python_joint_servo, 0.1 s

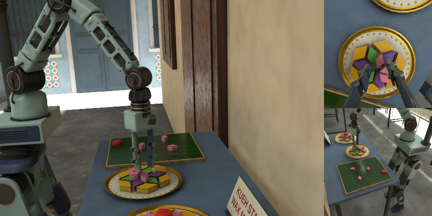R joints 32 38 4 104 -5 39 26, 456 -240 85, 0 0 -100, -78 -63 1, 41. Torso joints 428. Base. Camera 489 -1303 524, 3 97 -24, 100 -5 -5
arm.servo_j([0.566, 0.655, 0.072, 1.818, -0.081, 0.673, 0.449])
arm.gripper.move(0.041)
torso.move(0.428)
base.move(0.000, 0.000, 0.000)

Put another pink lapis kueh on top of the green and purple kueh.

arm.servo_j([0.513, 0.633, 0.095, 1.848, -0.106, 0.669, 0.559])
arm.gripper.move(0.043)
